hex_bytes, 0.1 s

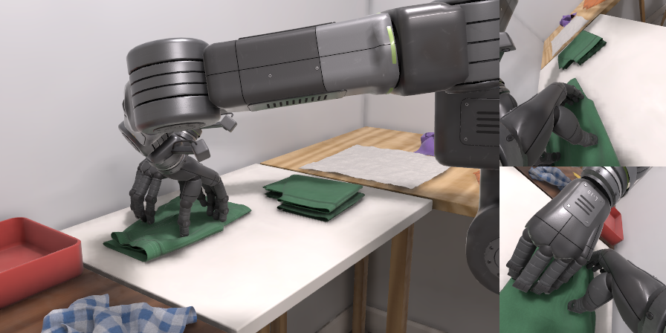R -164 385 1053, -1 100 -1, -63 -2 -78, 80, tips 15 -1 124, 21 94 125, 4 94 125, -13 95 122, -27 93 108. L -89 386 990, 1 100 1, -63 2 -78, 80, tips 15 1 125, 21 -94 126, 4 -94 126, -12 -95 122, -28 -95 107. Base. Camera 408, 0 27 96, 100 1 0

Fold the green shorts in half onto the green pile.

7FD7F78148008008002B08008008008008008008008008008008008008008008008028008188008008002A6800800800800800800800800800800800800800800800800800800
